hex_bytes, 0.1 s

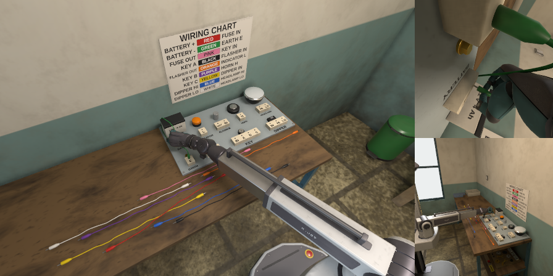R -185 776 690, -28 32 91, -96 1 -29, 0, tips 18 37 104, 19 58 103, 7 33 70, -8 29 64, -17 31 56. Base. Camera 841, -2 76 65, 100 3 0

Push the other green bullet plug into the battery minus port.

800800800800800800FFF80481B7FE80D7F07F2800800800800800800800800800800800800
